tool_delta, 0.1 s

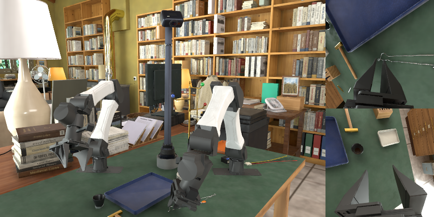R -296 337 802, -1 82 -57, -65 -44 -62, 66. L 28 445 745, -45 89 2, 89 45 10, 17. Camera 466, 0 18 98, 100 1 0

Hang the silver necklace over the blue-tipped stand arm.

R534498500506504487493 L502503479498499502508
